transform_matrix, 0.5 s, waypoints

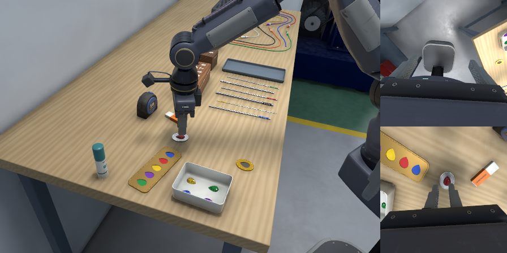R 413 -554 48, 0 0 -100, -49 -87 0, 21. L 444 -37 269, 0 0 -100, 0 -100 0, 110. Camera 787 -46 555, -49 -61 -63, -81 59 5
right matrix: 0.871 -0.491 0.000 0.413 -0.491 -0.871 -0.003 -0.554 0.001 0.002 -1.000 0.048; gripper: 0.021
left matrix: 1.000 -0.001 -0.002 0.444 -0.001 -1.000 0.002 -0.037 -0.002 -0.002 -1.000 0.269; gripper: 0.110

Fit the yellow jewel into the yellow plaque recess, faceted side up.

right matrix: 0.539 -0.840 -0.058 0.484 -0.842 -0.538 -0.034 -0.413 -0.003 0.067 -0.998 0.060
left matrix: 1.000 -0.001 -0.001 0.444 -0.001 -1.000 0.001 -0.037 -0.001 -0.001 -1.000 0.269
